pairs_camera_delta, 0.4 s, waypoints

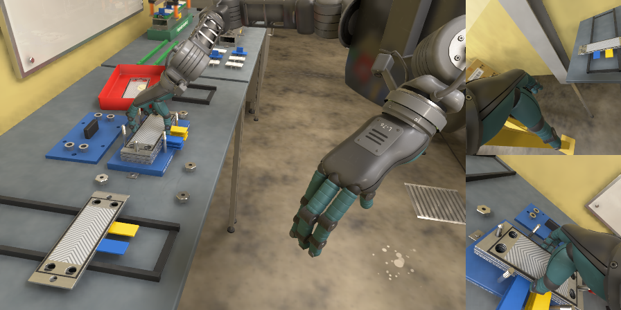R -217 -69 938, -6 81 59, -99 -13 8, 71, tips 15 4 124, 24 90 125, 7 90 125, -10 43 56. L 129 77 443, -5 83 56, 85 -26 46, 96, tips 15 12 123, 21 -106 124, 4 -106 125, -12 -107 122. Base. Camera 533, 5 -83 -56

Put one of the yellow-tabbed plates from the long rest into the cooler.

R: position x=+0 y=+0 z=+1 rotation rx=-0.5 ry=+0.6 rz=+0.0 grip=+14 thumb thumb_x=+0 thumb_y=-8 thumb_z=+0 index index_x=+0 index_y=+7 index_z=+0 middle middle_x=+0 middle_y=+8 middle_z=+0 ring ring_x=+0 ring_y=-2 ring_z=+4 | L: position x=+0 y=+0 z=+0 | base forward=+0 left=+0 turn_left=+0.0
